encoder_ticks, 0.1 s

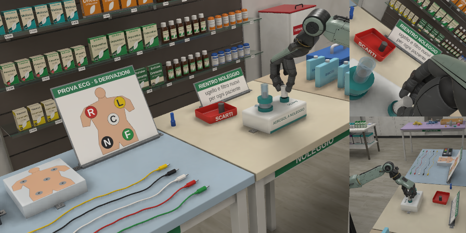R joints -20 -7 117 -15 -76 23, 508 123 976, 0 0 -100, 100 -7 0, 15, tips 19 38 148, 31 72 150, 8 71 149, -14 52 68. Torso joints 816. Base. Camera -395 1202 1452, 77 -51 -37, -59 -80 -12
1817,1973,3379,1879,1182,2314,15,19,38,148,31,72,150,8,71,149,-14,52,68,816,0,0,2048

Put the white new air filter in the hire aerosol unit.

1817,1970,3369,1878,1193,2316,0,21,54,143,29,62,147,7,64,147,-14,51,68,816,0,0,2048
